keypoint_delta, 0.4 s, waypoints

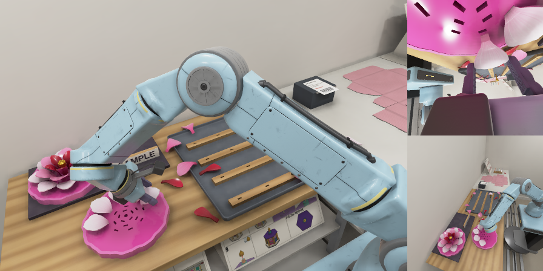R -175 550 492, 46 86 22, -36 -5 93, 52. Base. Camera 615, -5 59 81, 100 8 0

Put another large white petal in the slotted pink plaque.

R501509499499498509505499493 B500500500
